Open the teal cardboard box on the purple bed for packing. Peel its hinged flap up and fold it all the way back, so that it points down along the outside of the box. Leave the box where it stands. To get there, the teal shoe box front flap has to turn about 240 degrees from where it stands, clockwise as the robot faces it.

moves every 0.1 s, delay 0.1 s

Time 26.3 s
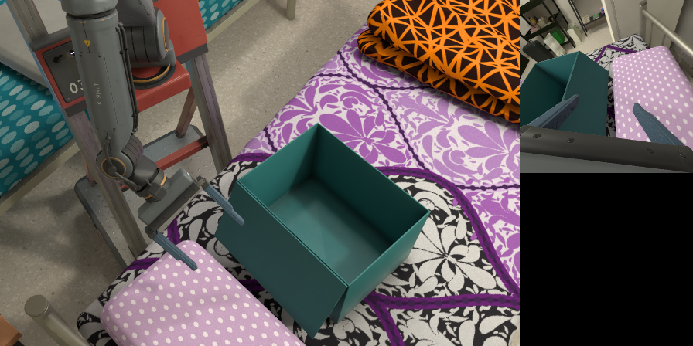C555 R474754385563571469427541445128e428608452

hold
hold
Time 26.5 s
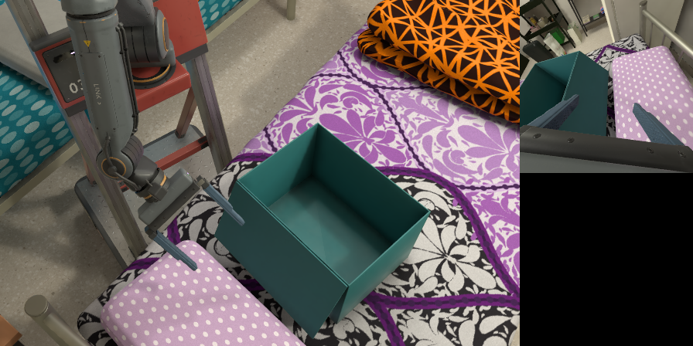C555 R474754385563571468427541445128e428608452

hold
hold
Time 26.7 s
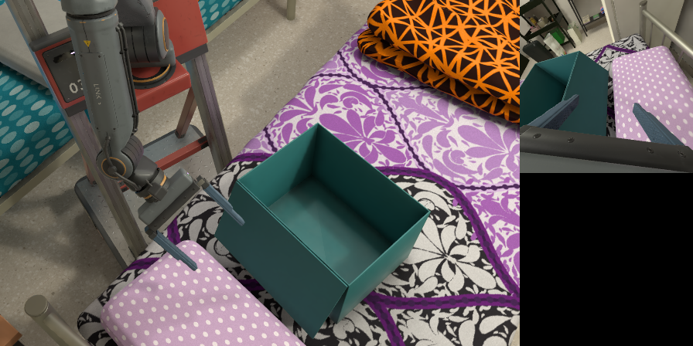C555 R474754385563571468427541445128e428608452

done
